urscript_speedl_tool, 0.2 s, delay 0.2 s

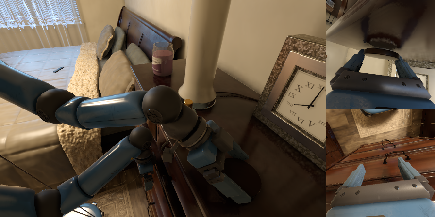R -69 616 356, 0 100 0, -34 0 94, 94. L 165 317 186, 75 60 -28, 35 0 94, 88. Camera 1628, 0 61 80, 100 -1 0

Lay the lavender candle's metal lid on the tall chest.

speedl(in_tool([0.000, 0.000, 0.000, 0.00, 0.00, 0.00]), a=5) # right
rq_move(0) # right
speedl(in_tool([0.001, -0.004, 0.001, 0.00, 0.00, 0.00]), a=5) # left
rq_move(0) # left
